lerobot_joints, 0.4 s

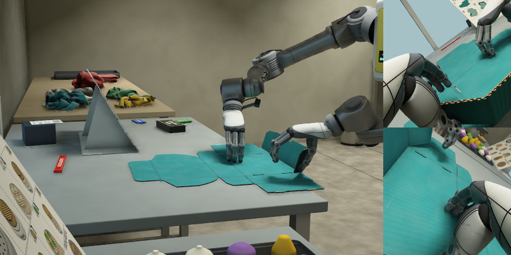R joints 52 43 -66 97 73 -45 -14, 637 -78 796, 2 3 -100, 32 95 3, 80, tips 11 3 134, 25 98 135, 6 100 135, -11 100 131. L joints 24 56 -61 119 -8 -40 75, 573 161 828, 31 -23 -92, -86 34 -37, 60, tips 12 -12 134, 25 -89 136, 6 -89 135, -12 -88 131. Torso joints 723. Base. Camera 1225 1448 1182, -27 -95 -18, -96 27 0
{"right_j1.pos": 51.5, "right_j2.pos": 42.9, "right_j3.pos": -65.6, "right_j4.pos": 97.0, "right_j5.pos": 72.8, "right_j6.pos": -44.9, "right_j7.pos": -14.0, "right_grip.pos": 77, "right_thumb_x.pos": 10.8, "right_thumb_y.pos": 3.0, "right_thumb_z.pos": 133.7, "right_index_x.pos": 24.5, "right_index_y.pos": 98.4, "right_index_z.pos": 135.3, "right_middle_x.pos": 5.7, "right_middle_y.pos": 100.0, "right_middle_z.pos": 134.6, "right_ring_x.pos": -11.2, "right_ring_y.pos": 100.4, "right_ring_z.pos": 131.2, "left_j1.pos": 24.4, "left_j2.pos": 55.6, "left_j3.pos": -61.4, "left_j4.pos": 118.6, "left_j5.pos": -7.9, "left_j6.pos": -40.1, "left_j7.pos": 74.7, "left_grip.pos": 58, "left_thumb_x.pos": 12.3, "left_thumb_y.pos": -12.3, "left_thumb_z.pos": 134.0, "left_index_x.pos": 24.7, "left_index_y.pos": -88.9, "left_index_z.pos": 135.5, "left_middle_x.pos": 6.4, "left_middle_y.pos": -88.9, "left_middle_z.pos": 135.3, "left_ring_x.pos": -11.6, "left_ring_y.pos": -88.5, "left_ring_z.pos": 131.3, "t1.pos": 723.1, "forward.pos": 0.0, "left.pos": 0.0, "turn_left.pos": 0.0}

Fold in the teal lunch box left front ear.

{"right_j1.pos": 51.1, "right_j2.pos": 42.3, "right_j3.pos": -66.1, "right_j4.pos": 95.8, "right_j5.pos": 73.9, "right_j6.pos": -44.7, "right_j7.pos": -15.7, "right_grip.pos": 77, "right_thumb_x.pos": 10.9, "right_thumb_y.pos": 3.5, "right_thumb_z.pos": 134.2, "right_index_x.pos": 25.0, "right_index_y.pos": 99.2, "right_index_z.pos": 135.4, "right_middle_x.pos": 6.5, "right_middle_y.pos": 99.4, "right_middle_z.pos": 135.6, "right_ring_x.pos": -11.3, "right_ring_y.pos": 100.3, "right_ring_z.pos": 131.3, "left_j1.pos": 39.4, "left_j2.pos": 57.1, "left_j3.pos": -71.6, "left_j4.pos": 113.5, "left_j5.pos": 12.2, "left_j6.pos": -25.7, "left_j7.pos": 70.0, "left_grip.pos": 57, "left_thumb_x.pos": 12.8, "left_thumb_y.pos": -12.7, "left_thumb_z.pos": 134.1, "left_index_x.pos": 24.7, "left_index_y.pos": -88.8, "left_index_z.pos": 135.5, "left_middle_x.pos": 6.5, "left_middle_y.pos": -88.4, "left_middle_z.pos": 135.3, "left_ring_x.pos": -11.6, "left_ring_y.pos": -89.4, "left_ring_z.pos": 131.2, "t1.pos": 721.5, "forward.pos": -0.1, "left.pos": 0.0, "turn_left.pos": 0.0}
